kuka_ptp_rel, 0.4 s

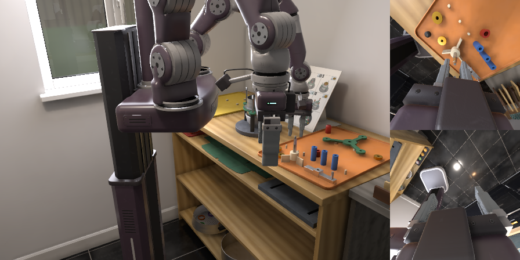R joints 43 1 28 116 0 35 -43, 275 -392 299, 0 0 -100, 0 -100 0, 94. L joints -9 39 27 97 0 17 86, 426 127 124, -1 0 -100, 97 -24 -1, 27. Torso joints 870. Base. Camera 213 -991 572, -13 92 -36, 99 12 -5

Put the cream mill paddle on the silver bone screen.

R: PTP_REL {A1 0.06, A2 0.06, A3 0.00, A4 -0.06, A5 0.02, A6 0.01, A7 -0.08}
L: PTP_REL {A1 -0.15, A2 1.99, A3 0.50, A4 -1.33, A5 0.45, A6 -1.23, A7 0.44}
